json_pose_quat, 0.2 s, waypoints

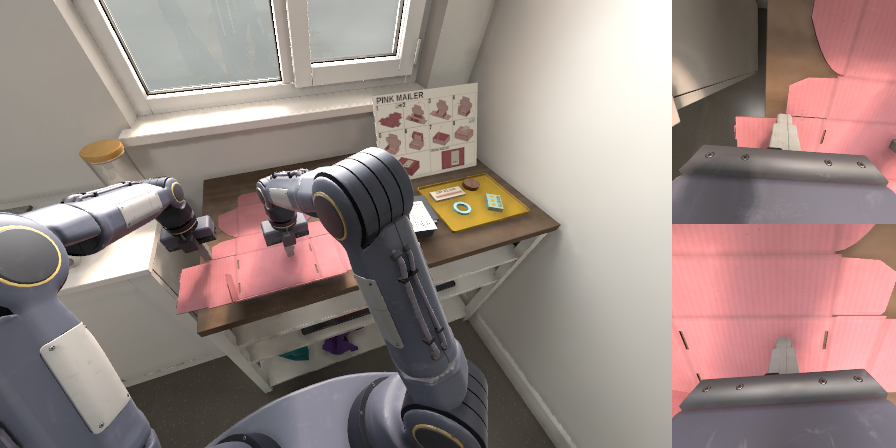R 503 -35 775, 1 0 -100, 7 -100 0, 0. L 548 183 789, 3 -6 -100, 0 -100 6, 0. Base. Head -18 47. Camera 48 -24 1356, 65 -21 -73, -31 -95 0
{"right": {"position": [0.503, -0.035, 0.775], "rotation": [0.002, -0.999, -0.033, -0.003], "gripper": 0.000}, "left": {"position": [0.548, 0.183, 0.789], "rotation": [0.032, 0.999, 0.001, 0.013], "gripper": 0.000}, "base": [0.000, 0.000, 0.000], "head": [-0.314, 0.819]}

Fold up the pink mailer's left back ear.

{"right": {"position": [0.501, -0.036, 0.766], "rotation": [0.002, -0.999, -0.034, 0.001]}, "left": {"position": [0.566, 0.195, 0.773], "rotation": [0.001, 1.000, 0.001, 0.000]}, "head": [-0.311, 0.819]}
